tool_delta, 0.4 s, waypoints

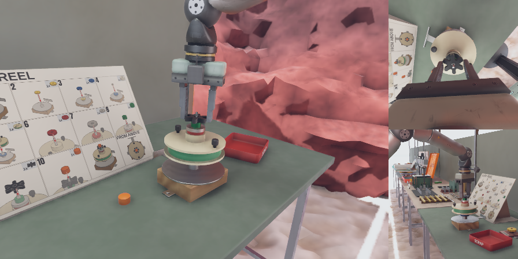R 14 156 557, 0 100 0, 97 0 -22, 50. Camera 333, 2 32 95, 100 -6 0

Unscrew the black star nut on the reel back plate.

R500500499500499398490
